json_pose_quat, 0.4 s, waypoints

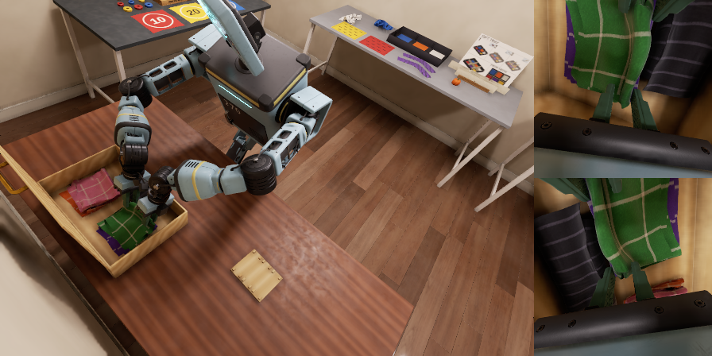R 625 -45 56, 32 8 -94, 95 1 32, 26. L 623 61 53, 32 -9 -94, -95 0 -32, 26. Base. Camera 868 588 1005, -57 -29 -76, -63 75 19
{"right": {"position": [0.625, -0.045, 0.056], "rotation": [0.088, 0.691, 0.704, 0.141], "gripper": 0.026}, "left": {"position": [0.623, 0.061, 0.053], "rotation": [0.083, -0.692, 0.702, -0.148], "gripper": 0.026}, "base": [0.000, 0.000, 0.000]}

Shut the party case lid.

{"right": {"position": [0.624, -0.045, 0.057], "rotation": [0.091, 0.691, 0.702, 0.144]}, "left": {"position": [0.621, 0.061, 0.055], "rotation": [0.085, -0.692, 0.702, -0.148], "gripper": 0.027}}
